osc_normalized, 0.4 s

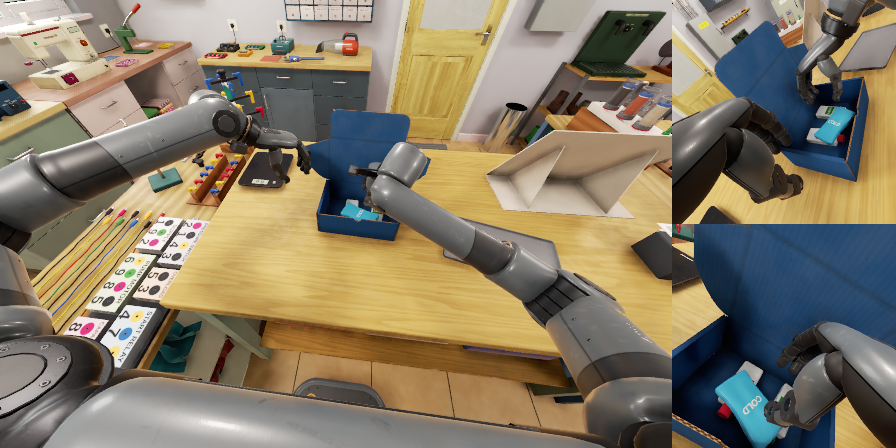R 617 -28 120, 5 19 -98, 100 -2 5, 45, tips 17 17 123, 26 77 125, 6 79 124, -15 76 121. L 590 169 197, 1 -18 -98, -65 74 -14, 38, tips 17 -19 124, 26 -74 125, 6 -73 125, -15 -74 121. Base. Head 7 50. Camera 126 8 563, 64 7 -77, 11 -99 0

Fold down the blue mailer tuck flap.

[-0.025, -0.151, -0.006, -0.019, -0.089, 0.566, 0.26, 0.000, 0.033, 0.001, -0.001, -0.025, 0.000, 0.000, -0.041, 0.000, 0.001, -0.010, 0.000, 0.064, -0.139, 0.265, -0.138, 0.071, 0.448, 0.27, 0.000, 0.013, 0.001, -0.003, -0.008, 0.000, 0.000, 0.008, -0.006, 0.003, 0.006, 0.000, 0.000, 0.000, 0.000, 0.000, 0.000]
